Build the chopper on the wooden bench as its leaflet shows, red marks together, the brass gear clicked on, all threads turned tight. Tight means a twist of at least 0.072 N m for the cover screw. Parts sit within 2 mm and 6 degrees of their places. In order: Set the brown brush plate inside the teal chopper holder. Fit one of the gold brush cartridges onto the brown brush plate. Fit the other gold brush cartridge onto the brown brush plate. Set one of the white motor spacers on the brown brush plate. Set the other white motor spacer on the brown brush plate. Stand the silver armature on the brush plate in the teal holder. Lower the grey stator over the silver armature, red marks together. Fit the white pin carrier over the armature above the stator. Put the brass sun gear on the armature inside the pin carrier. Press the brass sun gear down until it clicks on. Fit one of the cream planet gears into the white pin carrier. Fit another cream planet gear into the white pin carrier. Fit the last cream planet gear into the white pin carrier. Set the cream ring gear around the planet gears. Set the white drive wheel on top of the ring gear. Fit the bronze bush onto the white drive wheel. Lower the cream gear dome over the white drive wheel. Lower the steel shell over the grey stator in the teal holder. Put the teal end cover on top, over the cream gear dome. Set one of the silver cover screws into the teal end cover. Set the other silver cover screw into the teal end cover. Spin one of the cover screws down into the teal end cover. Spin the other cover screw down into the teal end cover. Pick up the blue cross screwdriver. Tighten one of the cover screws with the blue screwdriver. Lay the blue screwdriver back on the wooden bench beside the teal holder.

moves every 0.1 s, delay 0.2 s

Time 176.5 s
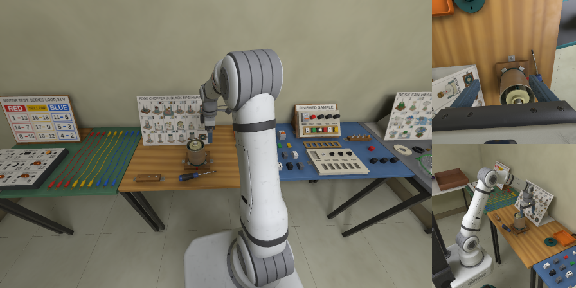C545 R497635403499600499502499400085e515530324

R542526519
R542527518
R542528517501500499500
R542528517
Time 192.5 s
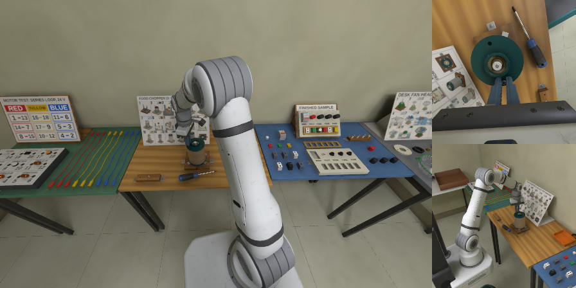C545 R463640392499600500474500403008e500532322

R500501500500500500510
R500501500500500500505
hold
hold
R500495500
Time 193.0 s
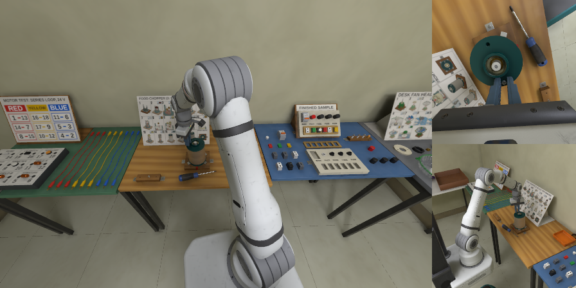C545 R463640392499600500474500404013e500532322

R500487500501499500500
R496482498501496500500
R490482495500491500500
R481491491500484499500
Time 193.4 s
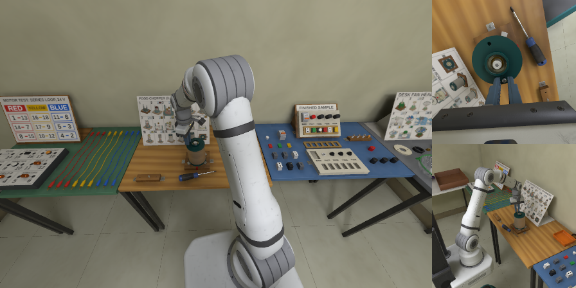C545 R462636392499600501476500403013e501531320

R472504488500478499500
R466515486500474500512
R465522486499473500500
R467524486500473500500
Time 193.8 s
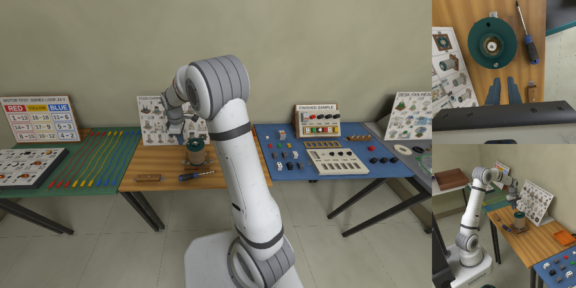C545 R452636388500600500505500400014e496532319

R467526486500474500500
R467527486500474501500
R467527486500474501500
R468526486500475500500
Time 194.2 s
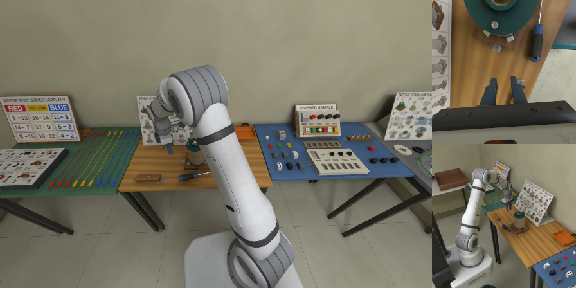C545 R438647382500600500543500410025e486537321

R468526485500475500500
R470526487500476500500
R473523489500479501500
R480519492500484501500
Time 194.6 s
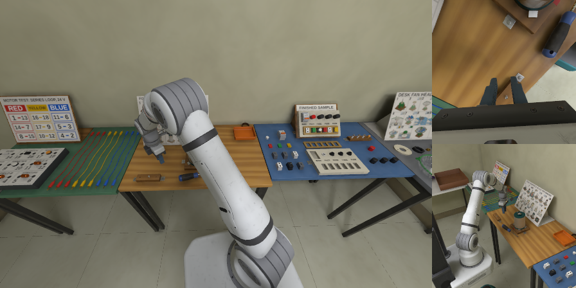C545 R424659376500600500573500431025e476544322

R488514495500490500500
R495509497500495500500
R498504499
hold
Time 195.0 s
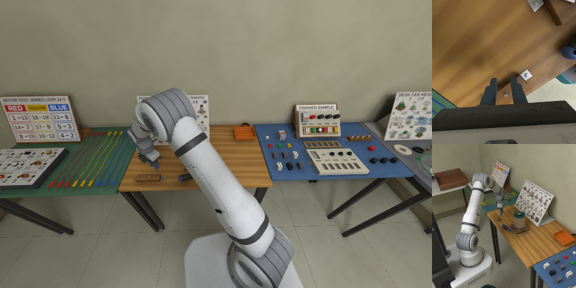C545 R418665374500600500583500445025e471549323

hold
hold
R498501495
R495502490
R491504485
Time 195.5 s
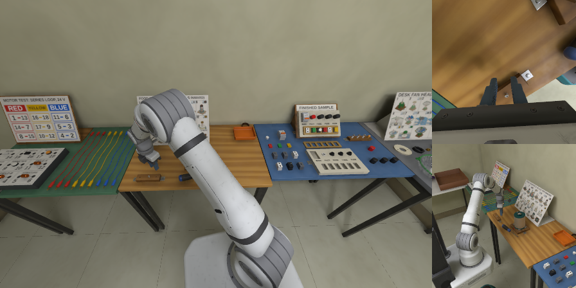C545 R418666373500600500583500445025e471549323

R488505482500501500500
R489507482
R491507484
R495508490
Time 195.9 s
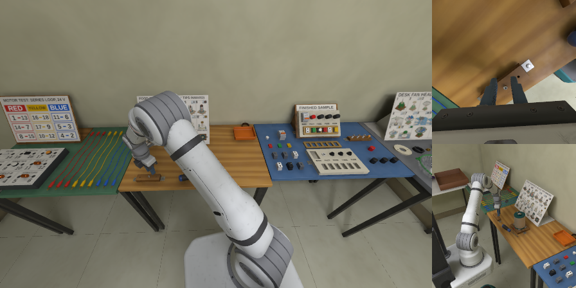C545 R413668366500600500583500444025e468549320

R497507495
R499505499
R500501500
hold
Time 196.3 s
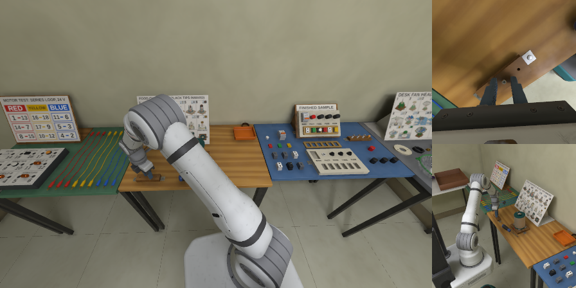C545 R412671364500600500583500444025e466550319

R500499500500500500475
hold
hold
hold
hold
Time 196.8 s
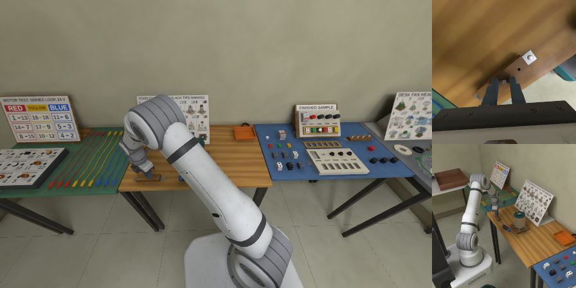C545 R412671364500600500583500444012e466550319

hold
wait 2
R502491500500499501500
R505481502500496501500
R515472506500487500500
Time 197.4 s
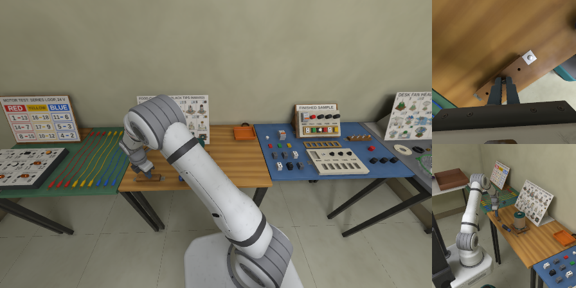C545 R412670364500600500583500444008e467550319

R525469511500477499500
R532470514500471500500
R536473515500468500500
R537474515500467499500
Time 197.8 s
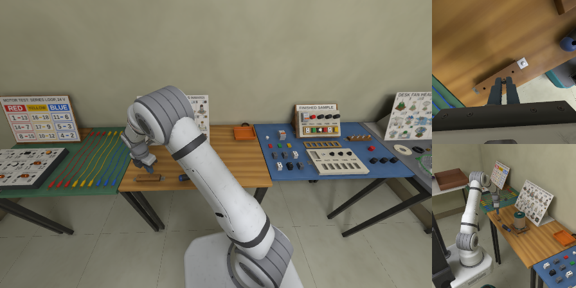C545 R419659367499600500594501465008e476541318

R537474516500467499500
R537474516500467499500
R537475515500466499500
R537475515500466499500
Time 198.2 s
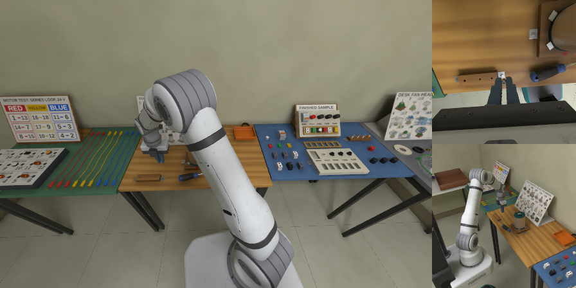C545 R435648373499600500599501512008e487534316

R536475516500467500500
R537475516500466500500
R538478516500465499500
R539483516500464499500
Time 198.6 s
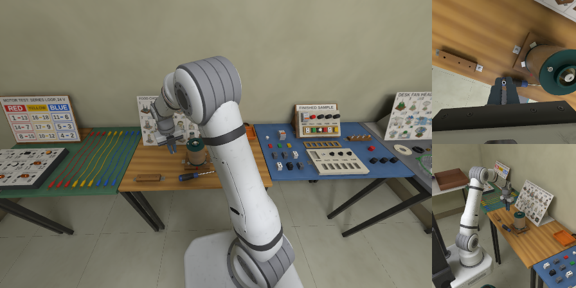C545 R450637380499600500582501557008e497529314

R540489517500464499500
R541494518500463499500
R540497517500464499500
R534505515500468500500
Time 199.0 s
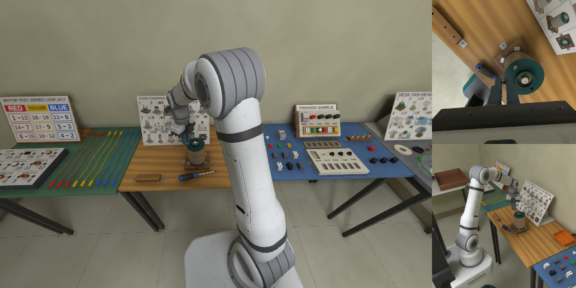C545 R467631387500600500542501591008e505527315

R527513512500474500500
R516517507500485500500
R506515503501494500500
R501509500
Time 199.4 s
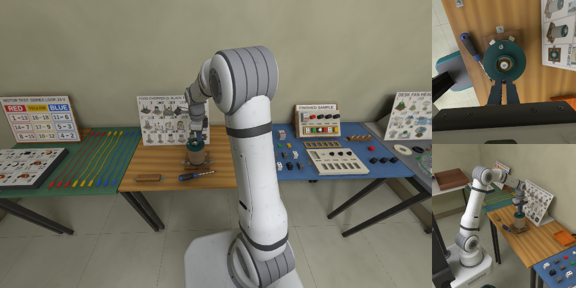C545 R480634392500600499501501600008e509528318

hold
hold
hold
R500500500500496500500
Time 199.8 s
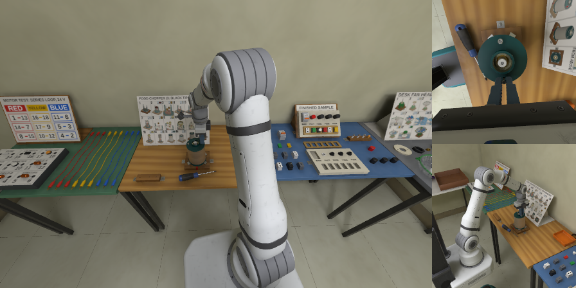C545 R481637393500600500498500600008e509528319

R500501500500488500500
R501502500500483500500
R500502500500481500500
R500502500500481500500
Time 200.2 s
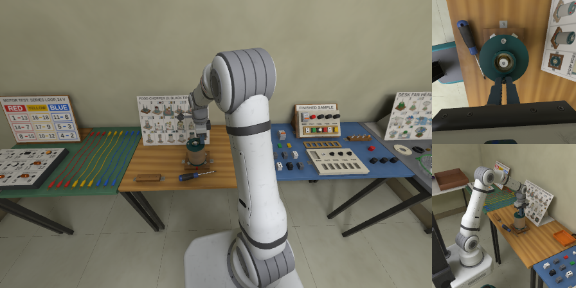C545 R481638393500600500484500599008e509528319

R500502500500481500500
R500504500500485500500
R500505500
R500504500500505500500
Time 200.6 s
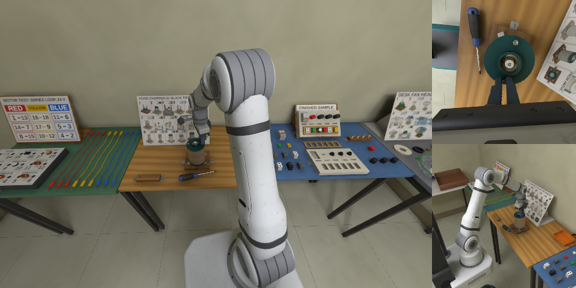C545 R481639393500600500459500591008e508529320

R500502500500517500500
R500501500500525500500
R500501500500529500500
R500501500500523500500
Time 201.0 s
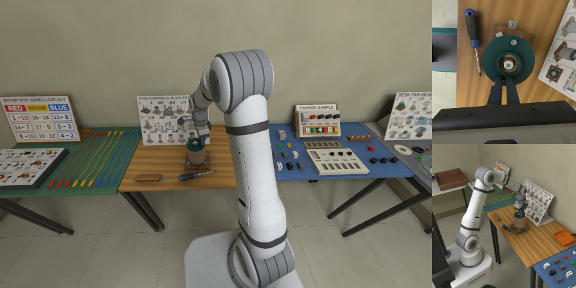C545 R481640393500600500478500597008e508529320

R500501500500511500500
R500501500500503500500
hold
hold
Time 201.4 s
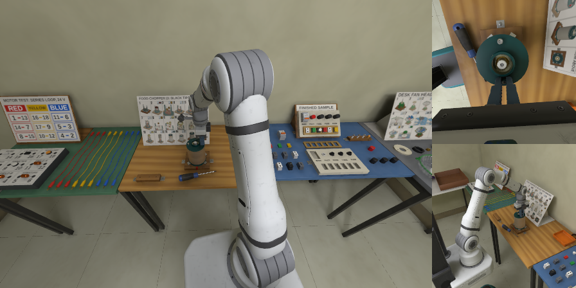C545 R481640393500600500498500600008e508529320

R500501500500500500510
R500501500500500500505
hold
hold
R500499499
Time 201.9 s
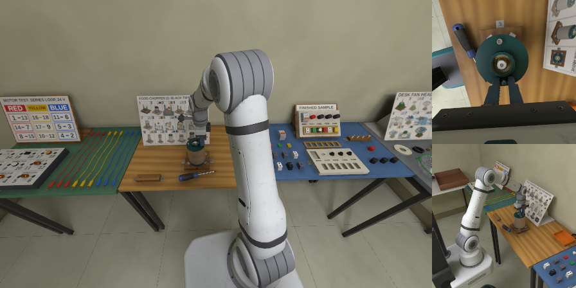C545 R481640393500600500499500600017e508529320

hold
R503500502
R509501506
R506501506
R493500504
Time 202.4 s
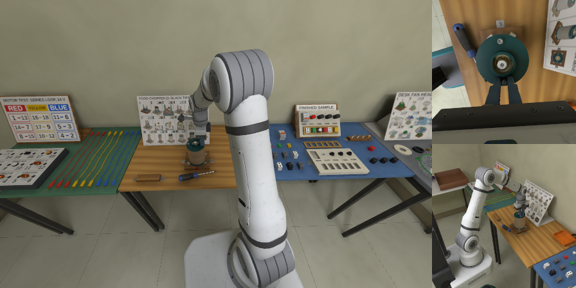C545 R482640393500600500499500600013e509529321

R487500500
R490500493
R502500491
R513500493
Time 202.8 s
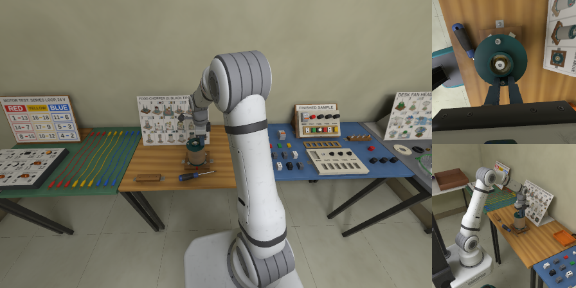C545 R480640393500600500499500600013e508529321

R516500499
R511500506499500500500
R499499509
R487500507
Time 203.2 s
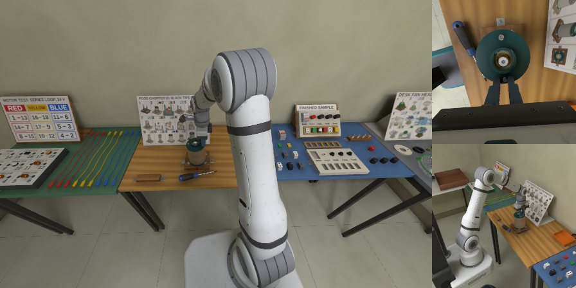C545 R484640392500600501499499600013e509529320

R483500499
R488500493
R501500491
R514499493
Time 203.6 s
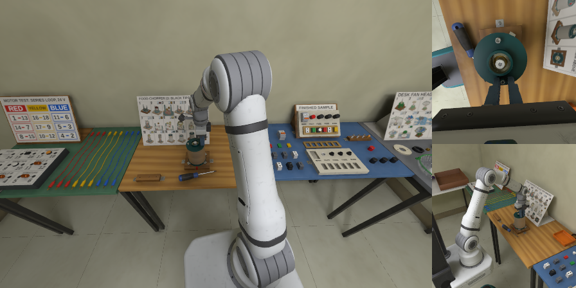C545 R480640393500600500498500600013e508529321

R516500499
R510500506
R499500509
R487500507
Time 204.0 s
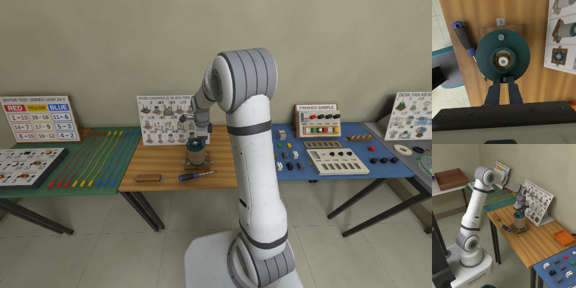C545 R484640392499600501499499600013e509529320

R484500499
R489500493
R502500491
R513499493
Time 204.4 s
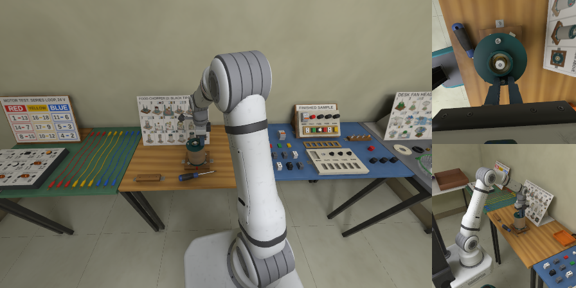C545 R480640393500600500498500600013e508529321

R516500499
R510500506
R499499509
R487500507
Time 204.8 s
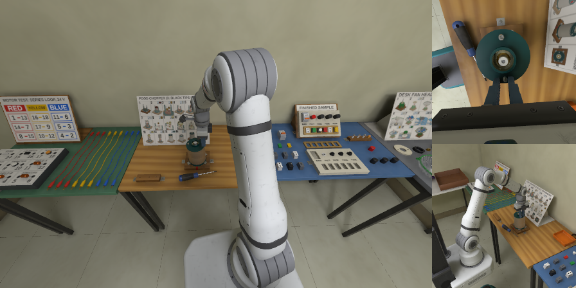C545 R484640392499600500499500600013e509529320

R483500499
R488500493
R502500491
R514500493
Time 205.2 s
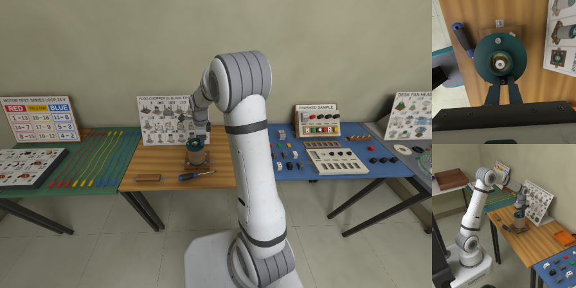C545 R480640393500600500498500600013e508529321

R514500497
R504499500
R495499502
hold
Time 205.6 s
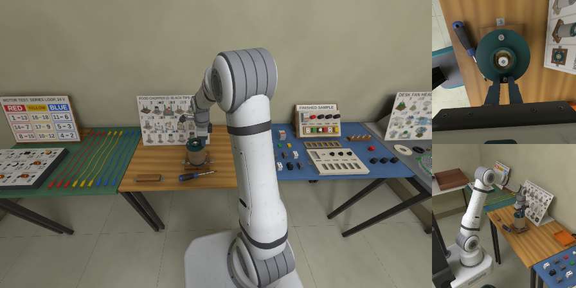C545 R483640392499600501499499600014e509528319

hold
hold
hold
R505500504
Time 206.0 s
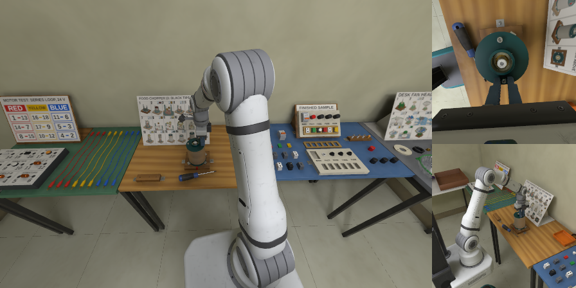C545 R482640393500600500499500600013e508529320

R507500507
R498500505
R487500503
R487500497
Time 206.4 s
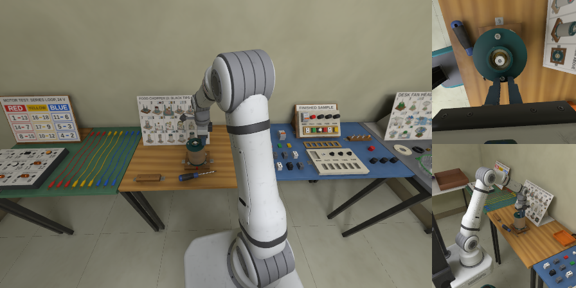C545 R483640394500600499498501600015e509529322

R495500491
R508500491
R516499496
R514500503
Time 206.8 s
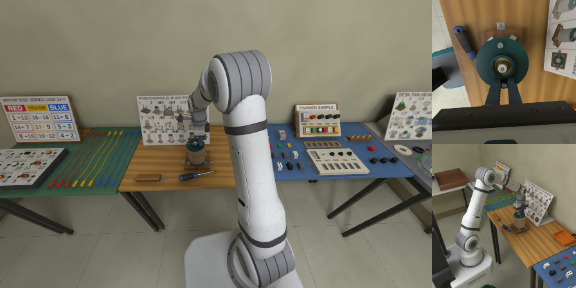C545 R480640392500600500498500600015e508528319

R505499508
R492499508
R484500503
R485500496
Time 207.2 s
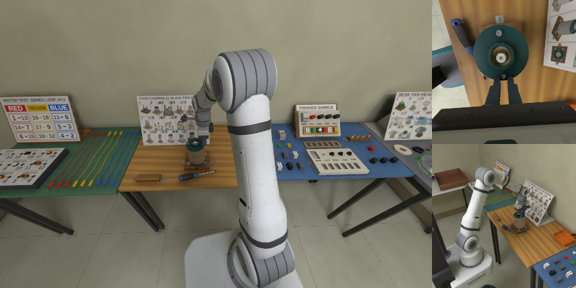C545 R484640394500600500498500600015e509529321

R495500491
R508500491
R516499496
R514500503
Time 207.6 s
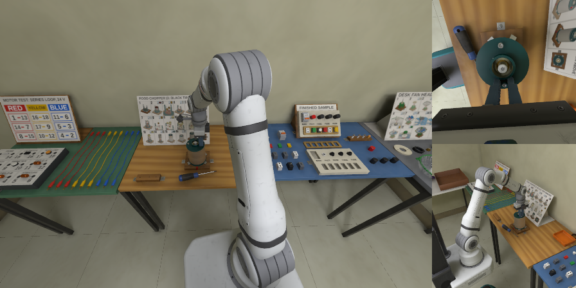C545 R480640392500600501498499600015e508528319

R504500508
R491500509
R484500503
R486499496
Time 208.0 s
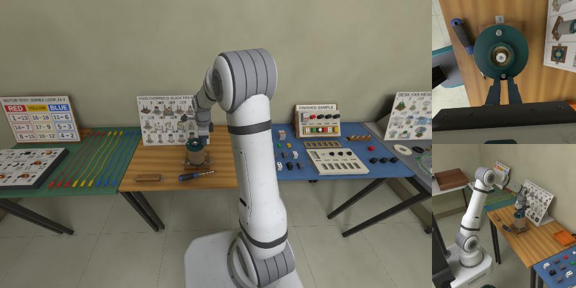C545 R484640394500600500498500600015e509529322

R495500491
R509500491
R517499496
R514500503
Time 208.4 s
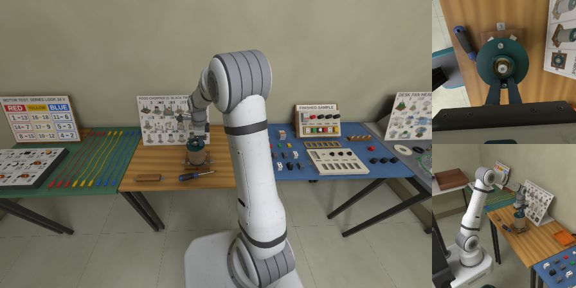C545 R480640392500600501498499600015e508528319

R505500508
R491500508
R484500503
R486499497
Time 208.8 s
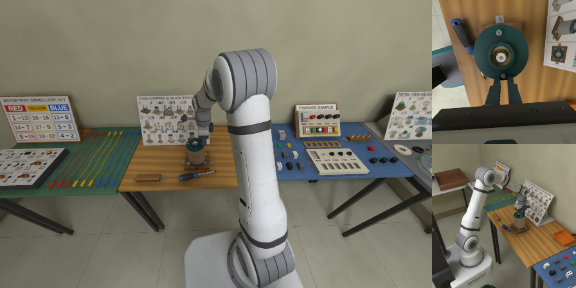C545 R484640394500600500498500600015e509529321

R495500491
R509500491
R516499496
R513500503
